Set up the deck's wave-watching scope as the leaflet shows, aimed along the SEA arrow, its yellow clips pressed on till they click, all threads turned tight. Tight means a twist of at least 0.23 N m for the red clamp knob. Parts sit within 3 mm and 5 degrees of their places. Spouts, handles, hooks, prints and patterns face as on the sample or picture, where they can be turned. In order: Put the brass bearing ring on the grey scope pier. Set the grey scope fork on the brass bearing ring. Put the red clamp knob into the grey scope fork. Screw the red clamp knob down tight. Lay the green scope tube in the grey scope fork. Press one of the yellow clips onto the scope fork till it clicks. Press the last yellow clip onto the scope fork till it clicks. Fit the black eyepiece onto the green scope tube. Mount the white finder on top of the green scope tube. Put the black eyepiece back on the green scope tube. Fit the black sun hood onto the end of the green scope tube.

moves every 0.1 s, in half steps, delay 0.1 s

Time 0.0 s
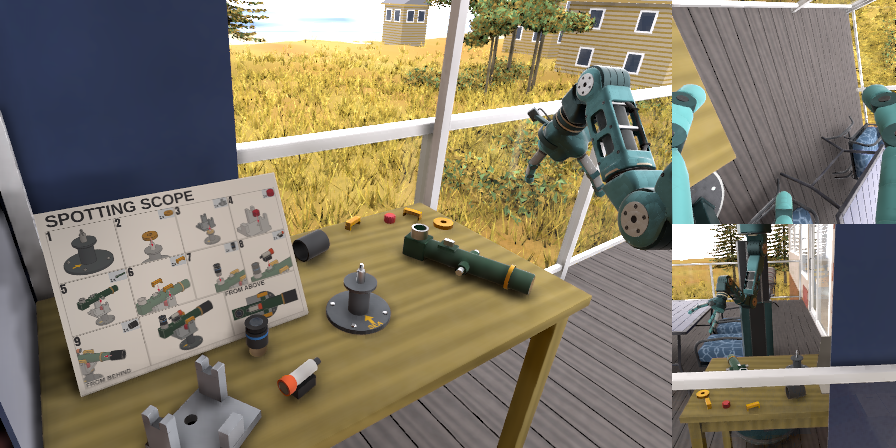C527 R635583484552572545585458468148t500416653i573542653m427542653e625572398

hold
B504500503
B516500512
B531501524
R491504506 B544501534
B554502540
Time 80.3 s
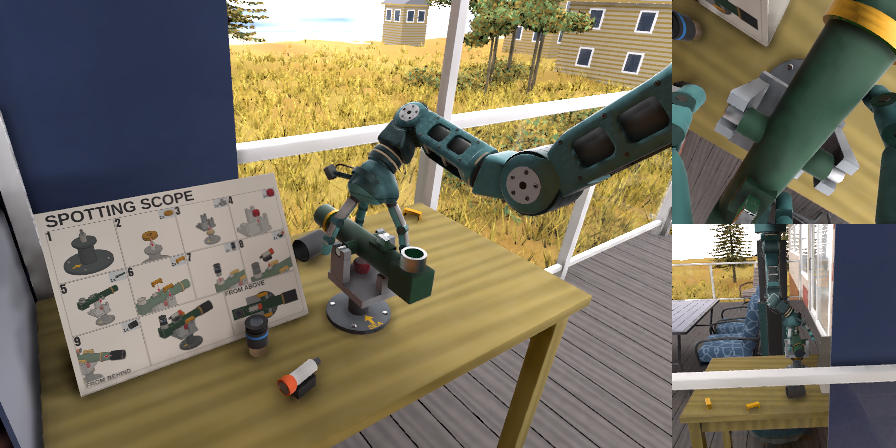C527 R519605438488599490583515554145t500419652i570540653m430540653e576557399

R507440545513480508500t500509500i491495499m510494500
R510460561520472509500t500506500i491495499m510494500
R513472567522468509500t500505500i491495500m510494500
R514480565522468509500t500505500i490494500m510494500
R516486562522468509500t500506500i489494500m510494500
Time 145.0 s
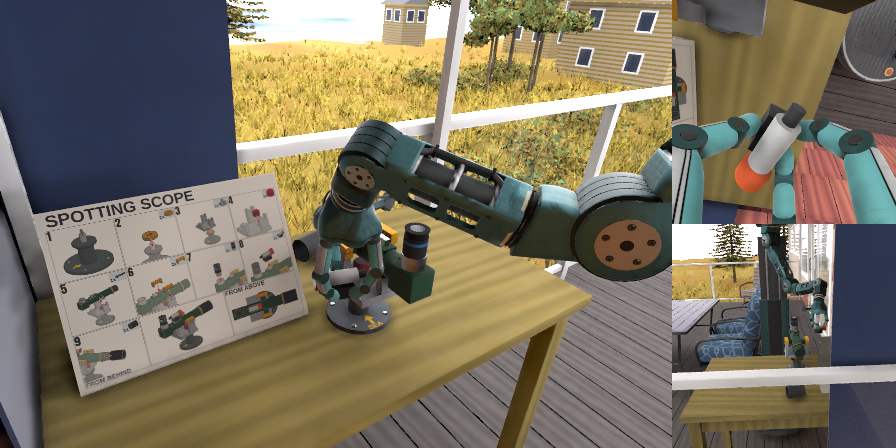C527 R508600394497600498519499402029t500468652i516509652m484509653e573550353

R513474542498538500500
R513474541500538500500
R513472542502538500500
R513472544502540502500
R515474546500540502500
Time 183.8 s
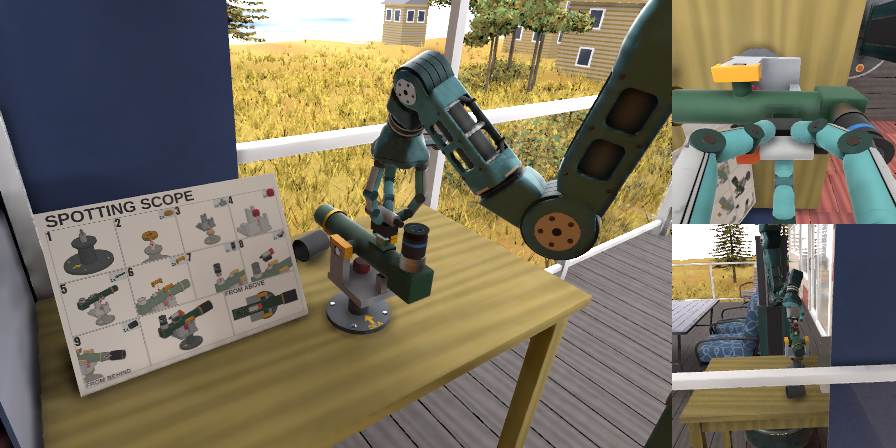C527 R528587427494600496505496400024t500482652i514508652m478513656e579566385

R500512502
R500504500
hold
hold
R500504500
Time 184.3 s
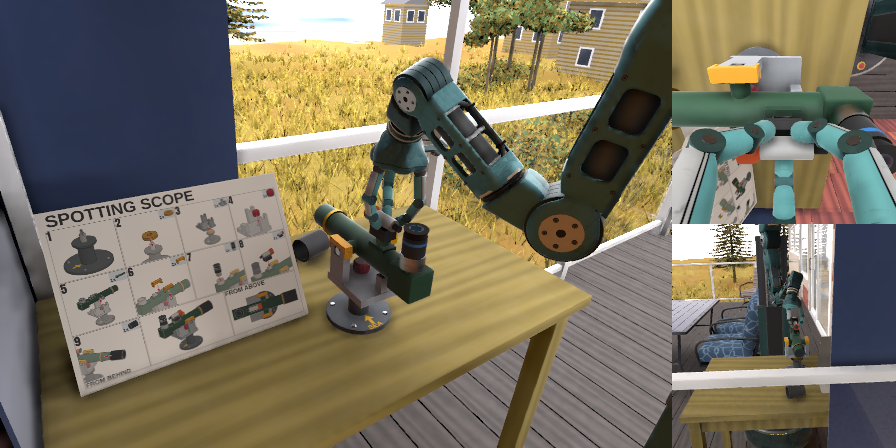C527 R528588428494600496505496400024t500482652i514508652m478513656e580567384

R500506502502502500500
R500508502
R500506500500500500500
R500508500
R500510500
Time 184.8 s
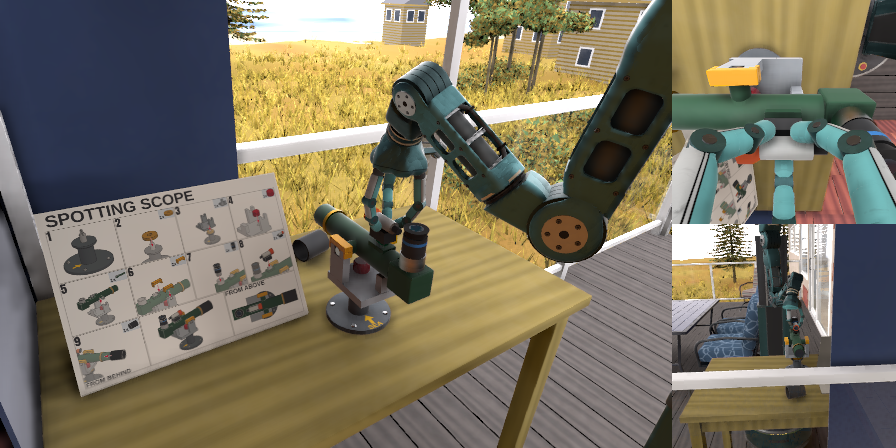C527 R528590428494600496505497400023t500482652i514508651m478513656e581567384

hold
Rt500501500i503502502
Rt500501501i505503503
Ri506504504
Ri506504504
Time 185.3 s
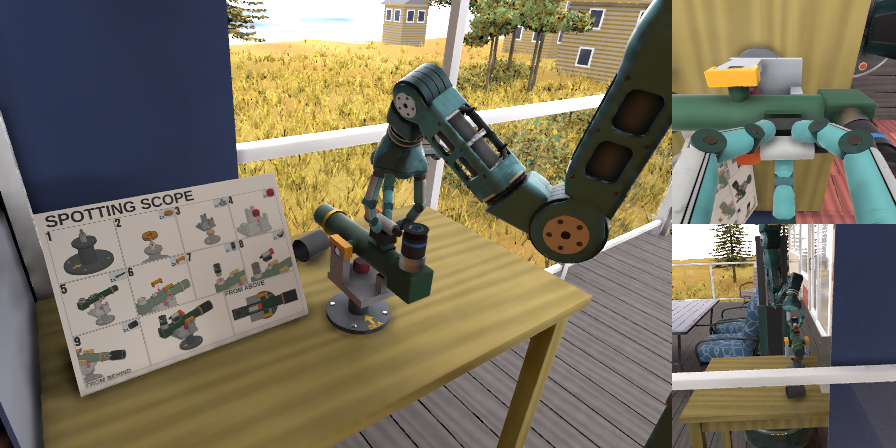C527 R528590428494600496505497400024t500482653i516509652m479512656e581567384

Rt500502499
R498506500t500503498i503502502
R498508500
R500510500t500503498i493496495
R500510500t500505497
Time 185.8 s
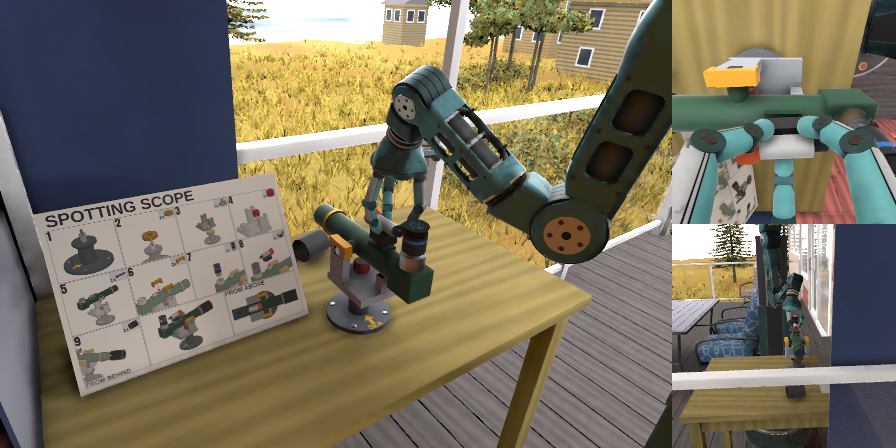C527 R528591428493600496504497400028t500480653i520512655m480512655e581567383

Rt500506497i493496496
R500508502t500508496i496498498
Rt500509496m512493495
Rt500509497m512492495
hold
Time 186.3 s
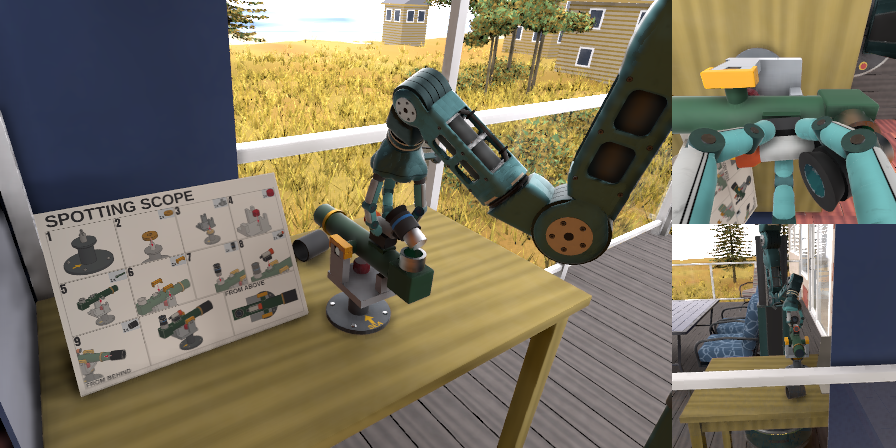C527 R528592427493600496504496400026t500482652i518510653m479512655e582567383

hold
hold
hold
hold
hold
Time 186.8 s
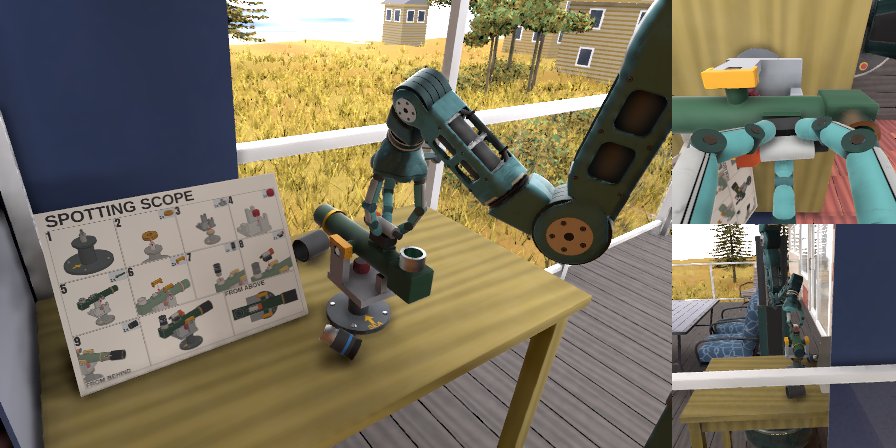C527 R528592428493600496504497400026t500482652i518510653m479512655e582567383

hold
hold
hold
hold
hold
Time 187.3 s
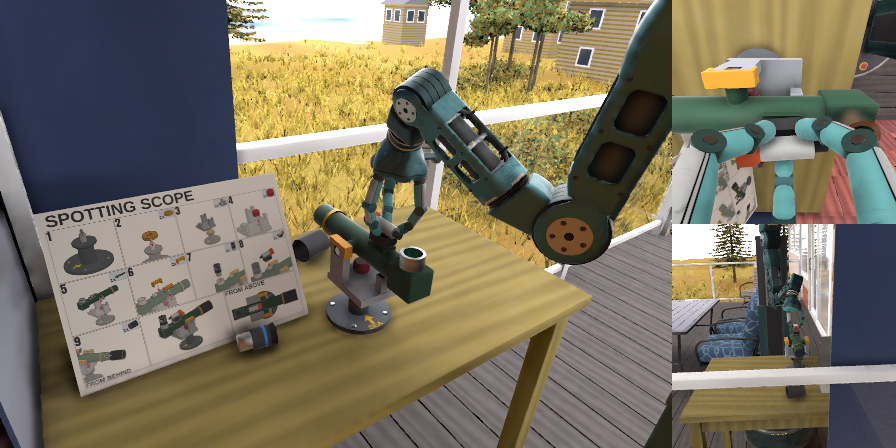C527 R528592428493600496504497400026t500482652i518510653m479512655e582567383

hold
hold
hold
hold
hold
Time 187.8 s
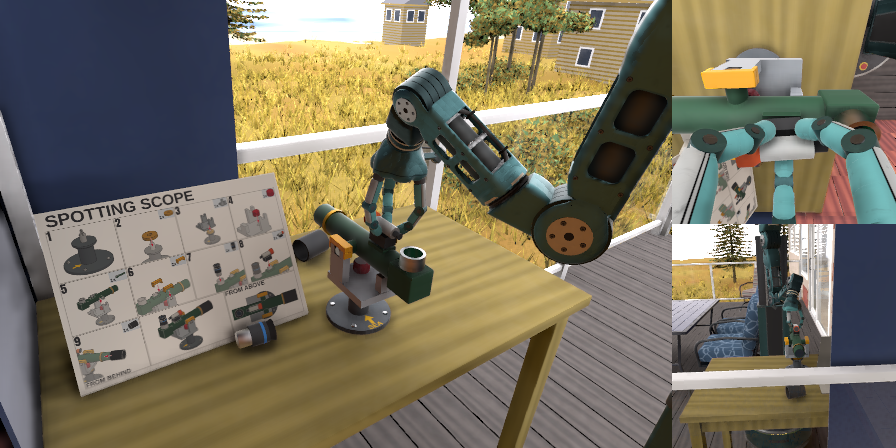C527 R528592428493600496504497400026t500482652i518510653m479512655e582567383

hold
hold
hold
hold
R498504502495502497500
R498502502493506495500
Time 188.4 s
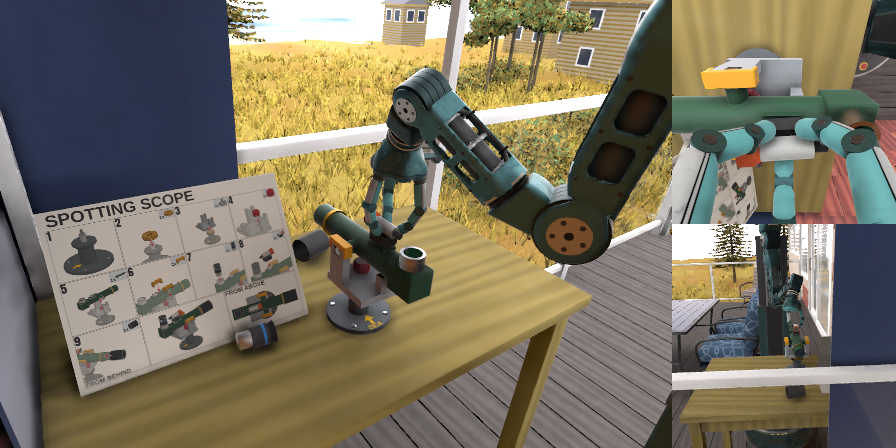C527 R528592428494600496504496400026t500482652i518510653m479512655e581567383

R498504502
R498506502
R498508502
hold
hold
